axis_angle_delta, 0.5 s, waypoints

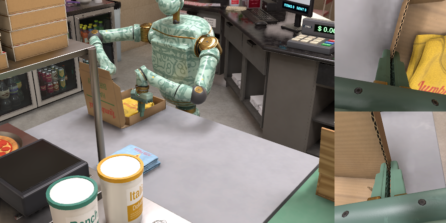R 603 -140 947, 84 26 -47, 30 -95 2, 4. L 478 120 890, 13 1 -99, 7 -100 0, 3. Base. Camera 1730 1556 1810, -64 -64 -43, -70 71 -1

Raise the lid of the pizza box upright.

right position: 0.3 0.0 -0.4; rotation: -0.55 0.76 0.35 0.6; gripper: 0.6
left rotation: 0.63 -0.64 0.45 0.5; gripper: 0.5
base: 0.0 0.0 0.0
